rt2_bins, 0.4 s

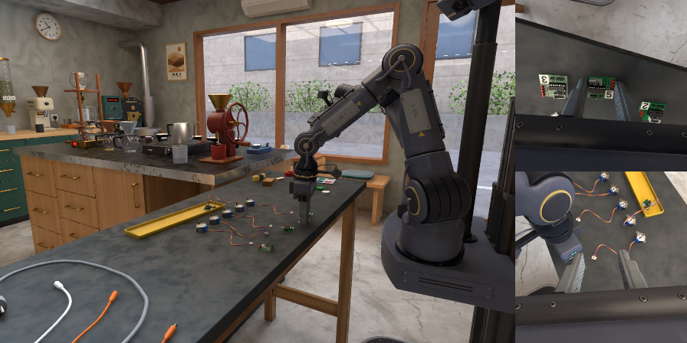R 418 44 213, 42 56 -72, 88 -45 16, 44. L 393 158 12, 0 0 -100, -8 100 0, 34. Camera 148 1040 349, 40 -89 -21, -91 -41 0

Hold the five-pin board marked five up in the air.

0 128 128 128 128 128 128 153 128 128 138 126 128 132 189
